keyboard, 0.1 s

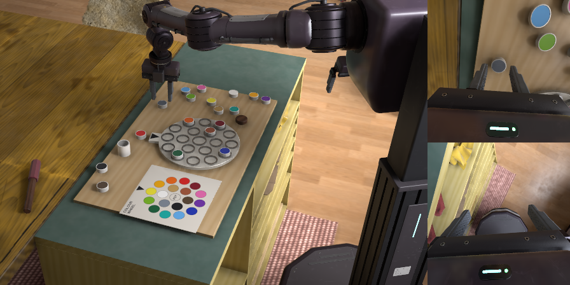R 438 1014 1629, -6 96 27, 98 1 20, 110. L -148 1050 1617, 0 100 0, 99 0 -16, 42. Base. Camera 1100, 1 61 80, 100 -2 0

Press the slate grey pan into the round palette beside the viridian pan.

L> f5
